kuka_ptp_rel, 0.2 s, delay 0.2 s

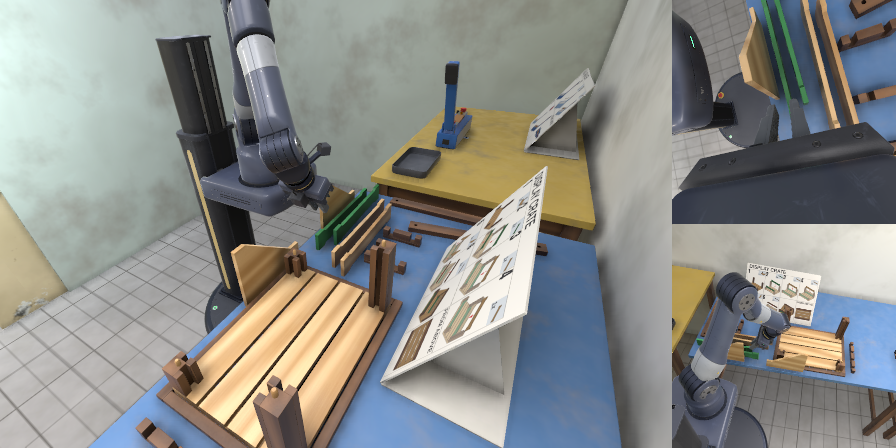R joints 41 35 103 26 68 35, 353 -134 879, 0 55 -84, 100 -2 -1, 19. Torso joints 460. Base. Camera 735 -723 1293, -41 72 -56, 88 48 -3

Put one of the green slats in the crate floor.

PTP_REL {A1 -0.36, A2 4.15, A3 0.39, A4 1.33, A5 -4.09, A6 -2.23}
